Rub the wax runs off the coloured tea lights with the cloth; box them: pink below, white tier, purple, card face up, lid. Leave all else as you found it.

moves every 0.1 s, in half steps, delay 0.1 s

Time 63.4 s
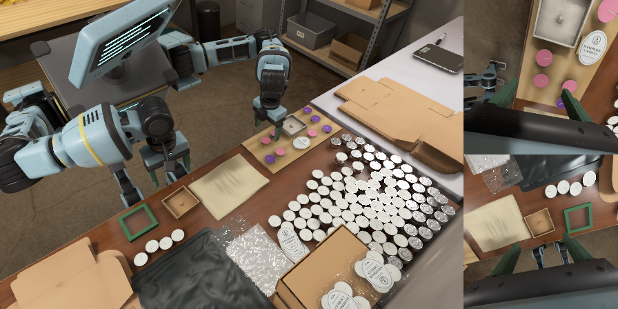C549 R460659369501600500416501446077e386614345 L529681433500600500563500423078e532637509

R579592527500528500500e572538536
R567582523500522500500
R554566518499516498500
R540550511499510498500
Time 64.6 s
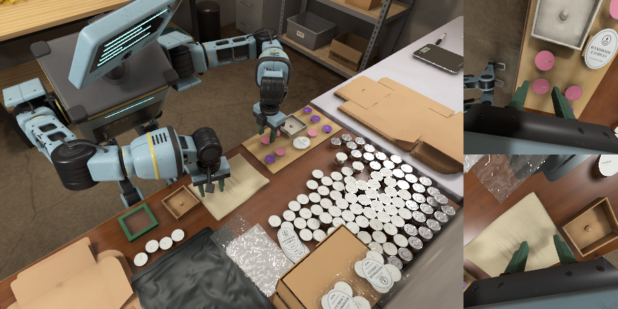C549 R483689376500600500405500468050e408629357 L530687434500600500563500423045e532637510

R502524499 L502522499
R500514500 L500512500
hold
hold
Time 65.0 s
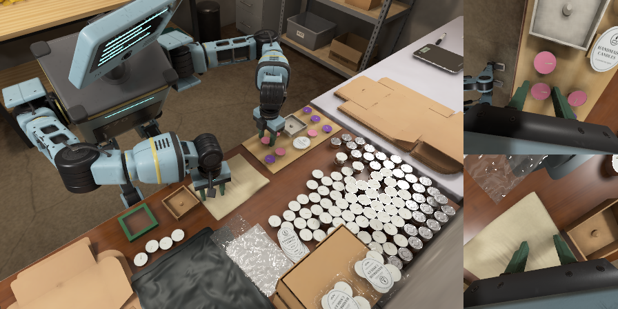C549 R483693376501600500405501467050e408632357 L530691434500600500563500423045e532638510

R503506501500500500495 L500500500500500500495
R508506503
R511506504499500503495
R511506504 L502500499500500500495
R508506503500500500495
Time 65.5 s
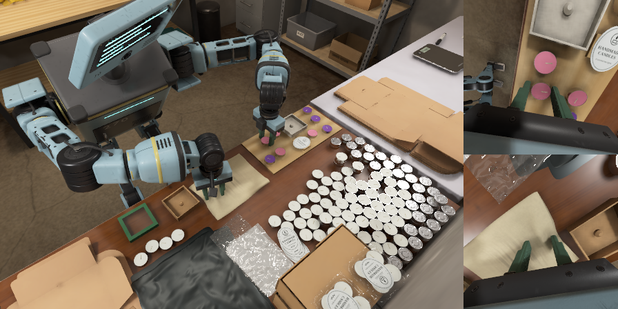C549 R485693377500600500405500467040e410632358 L530691434500600500563500423040e532638510

R509506505 L500500500500500500495
R511506504500498500495
R511506504 L500502500498500501495
R508506503501500502495
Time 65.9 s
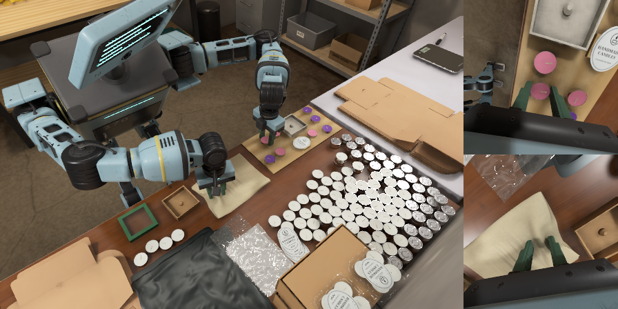C549 R487693377501600500406500467030e411632360 L530691434500600500563500423036e532638510

R508506503
R505506502500500500495
hold
R501506502500500500495 L502500499
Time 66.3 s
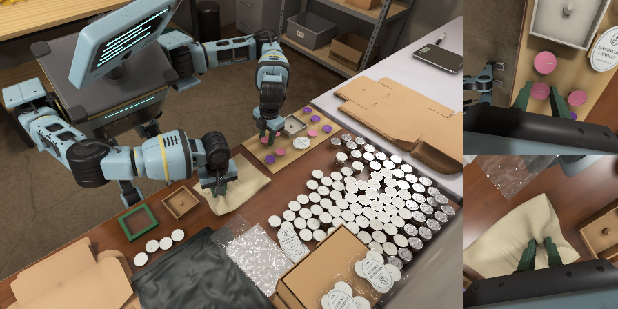C549 R488693378500600500406500467021e413632361 L530691434500600499563499423036e531638511

hold
R500506500501500502495
hold
R500506500500500500497
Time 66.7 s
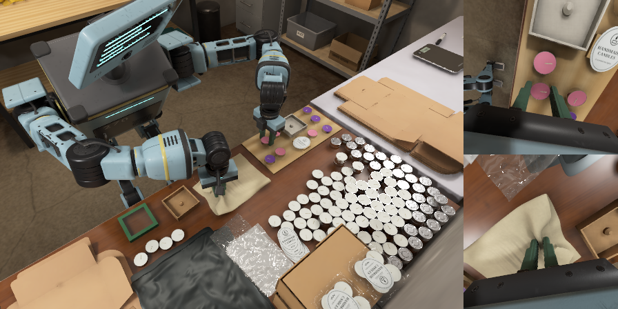C549 R489693378500600500406500467012e413633361 L530691434500600499563499423036e532638511

hold
R500506500500500500497
R501500502501500497500 L500494500
R508486503503500492497 L500474500
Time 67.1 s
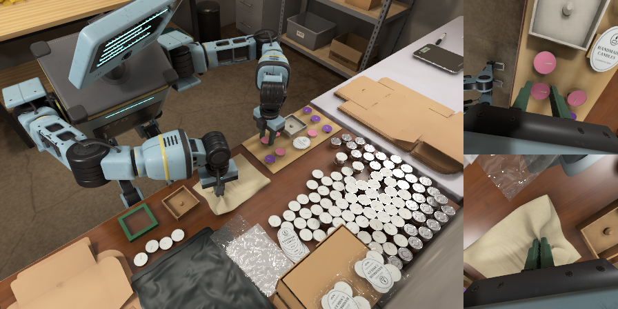C549 R489693378501600500406500467004e413633361 L530691434500600499563499423036e532638511

R518468505506500480500 L500454491501504502500
R526448510513500464500 L498442470499512503500
R533442510517500453505 L496446441496522506500
R535450511519500448500 L495462408492536512500e511478419
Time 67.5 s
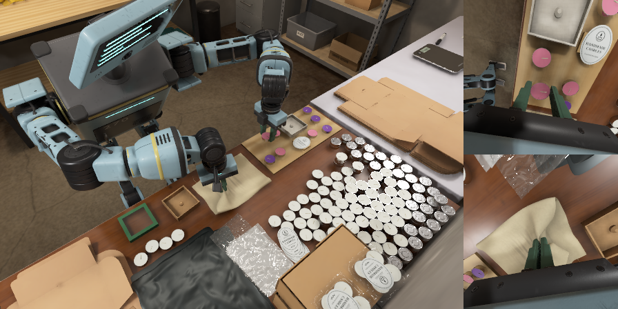C549 R492687379516599505407517467003e408630357 L530682431499600499560500420036e532636508

R536462513520500446500 L496476384491546515500e507482401
R533468512520500441500e443530453 L494482376488550514500e504488389
R533472512522500440500e445540458 L490482380488546514500e494494391
R532474512522500440500 L483484394490540511500e487494399
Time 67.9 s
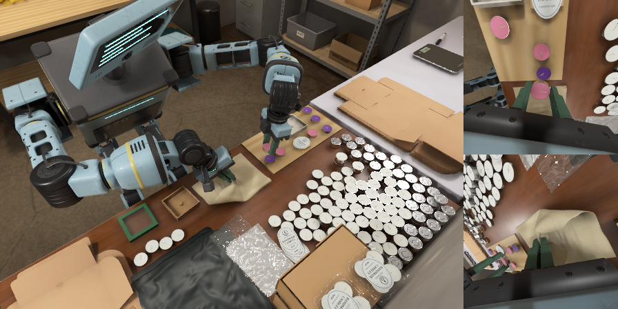C549 R500677382554582518423557473003e397634346 L529675408488599495531499405036e534632486

R531476511520500441500 L476490419492530508500
R526474510520500441500 L467496453495516504500
R524474511518500446500 L470500480
R519478509514500457500 L484500494
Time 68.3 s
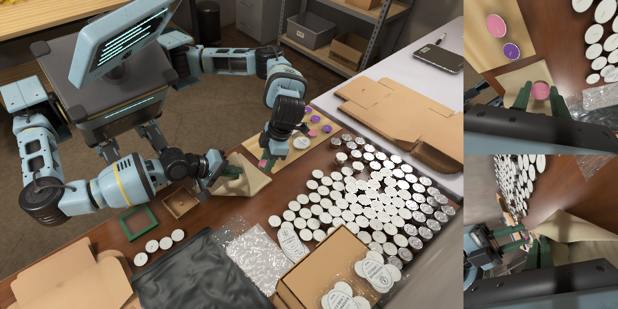C549 R506671384583547529456588485003e388647341 L524672390480598494509495401036e531632469

R512486503511500469500
R506494499
hold
R500500500500500500500
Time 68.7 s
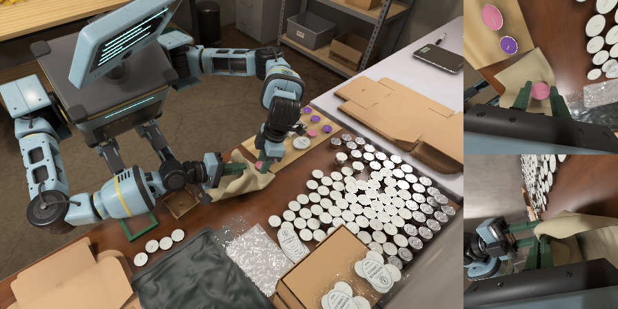C549 R509668385592524532477597492003e386658341 L522672389480598493509495401036e531632468

hold
hold
hold
L474500496498504501500
L453498492497514499500
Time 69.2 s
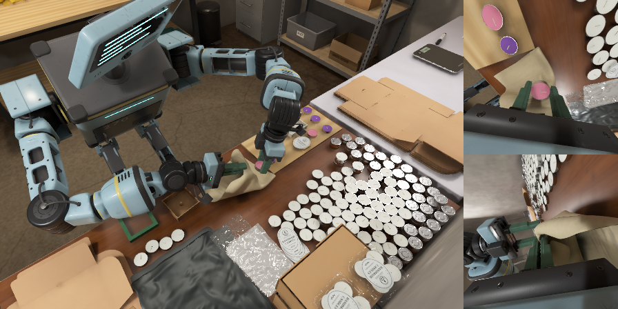C549 R509668385592524532477597492003e386658341 L522672389480598493509495401036e531632468

L458496494494532496500
L475496498493536499500
L489500494503482503500e498492494
L497500488516420506500e496488491
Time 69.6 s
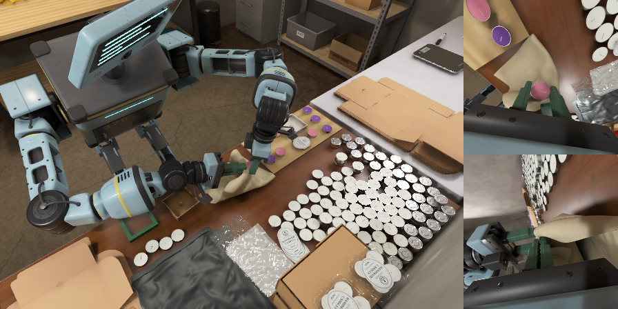C549 R509668385592524532477597492003e386658341 L514672388481598493490491401036e530632467

L500500485521392508500e495486489
L501500487518402507500
L498498496503482501500
L494500507486568497500
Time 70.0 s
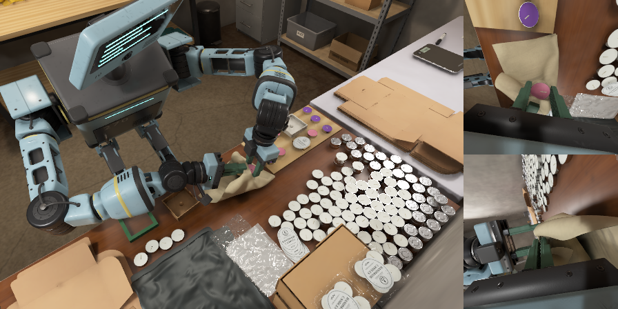C549 R509668385592524531477597492003e385659341 L514672386481598493554505416036e529629465

L492502512478606494500e505510511
L494500511481598495500
L497500503496520500500
L499502494513434505500
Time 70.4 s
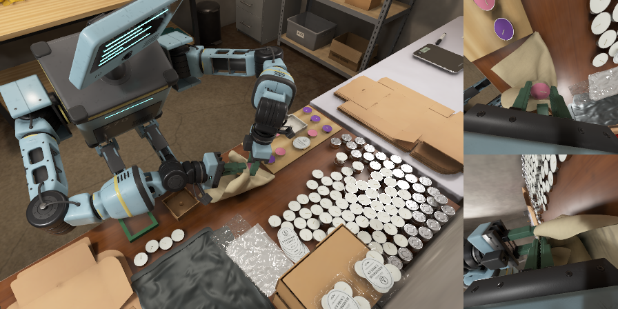C549 R509667385592524532477597492003e385658341 L513672387481598493496492400036e530631467

L502502488523394508500e495488489
L503500486520402506500e494484492
L498500496503482501500
L494500507486568497500
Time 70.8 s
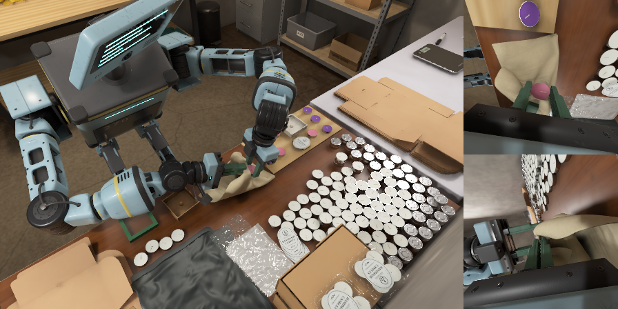C549 R509668385592524531477597492003e385659341 L514673385481598493555505416036e529630465

L495502513479608496500
L494500511479600496500e505508511
L496500502496520500500
L499500494515434504500
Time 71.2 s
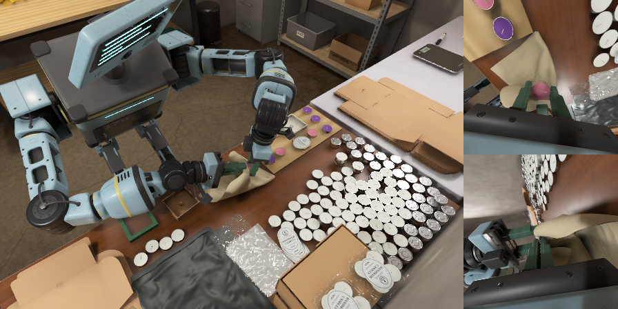C549 R509668385592524532477597492003e386658341 L513673387480598493497492400036e530632467

L502502488523396508500
L501502487518404507500e495486489
L498500496503482501500
L494498507485568496500
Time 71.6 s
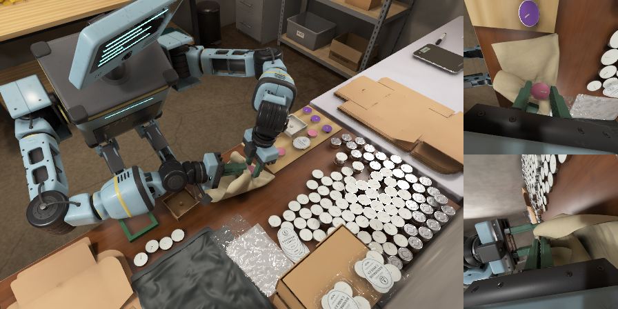C549 R509668385592525531477597492003e385659341 L514674385480598493554505416036e529630465

L494502511478608494500
L497500512478602494500
L505496507491538500500e502500506
L517492504508472503500e499488503
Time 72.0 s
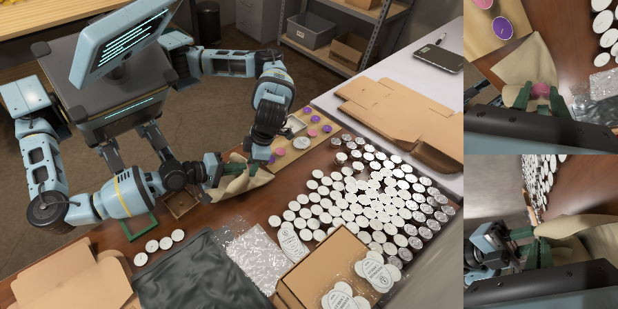C549 R509668385592524532477597492003e386659341 L513673387481598493495492400036e530633467

L533492505512450503500e500488504
L543496510510454502500
L533498510504474500500
R500498500
